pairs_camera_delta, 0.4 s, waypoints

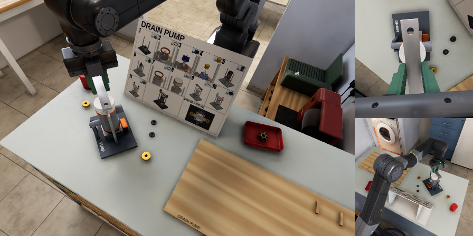R -209 -83 551, -8 59 80, 90 -31 31, 23. Base. Camera 646, 9 -59 -80

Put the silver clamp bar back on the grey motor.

position x=-7 y=+9 z=+17 rotation rx=+0.0 ry=-0.2 rz=+0.2 grip=-10 | base forward=+0 left=+0 turn_left=+0.0
